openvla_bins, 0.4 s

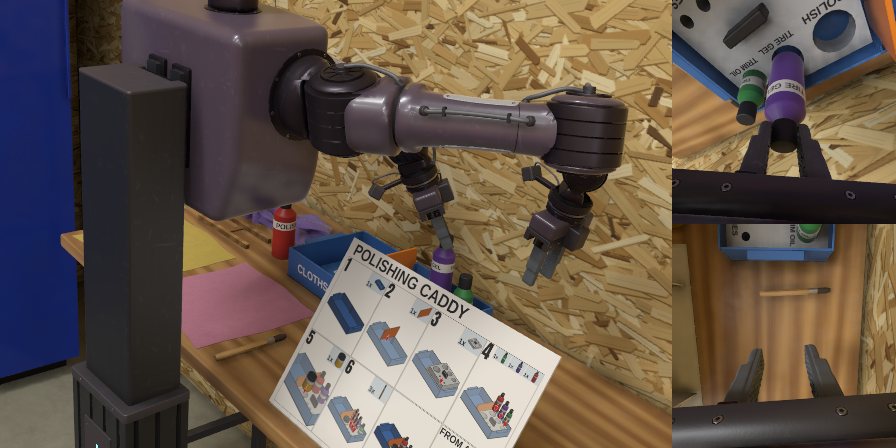R 335 82 1476, -22 83 52, 74 -21 64, 40. L 209 30 1699, 39 86 34, 5 -39 92, 24. Base. Camera 846, 8 -92 -39

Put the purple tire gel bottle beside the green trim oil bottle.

128 128 128 128 128 128 92 128 131 130 128 128 128 0 128 128 128
